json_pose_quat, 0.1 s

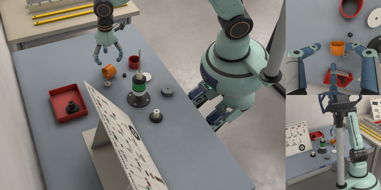R 485 -143 873, 0 0 -100, 13 99 0, 75, tips 0 -46 147, 40 23 147, -39 23 147. Base. Camera 769 804 1712, -29 -61 -74, -91 41 2
{"arm": {"position": [0.485, -0.143, 0.873], "rotation": [0.001, -0.065, -0.998, -0.002], "gripper": 0.075, "thumb": [0.000, -0.046, 0.147], "index": [0.040, 0.023, 0.147], "middle": [-0.039, 0.023, 0.147]}, "base": [0.000, 0.000, 0.000]}

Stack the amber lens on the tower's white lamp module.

{"arm": {"position": [0.482, -0.141, 0.874], "rotation": [0.001, -0.146, -0.989, -0.002], "gripper": 0.076, "thumb": [0.000, -0.045, 0.147], "middle": [-0.040, 0.023, 0.147]}}
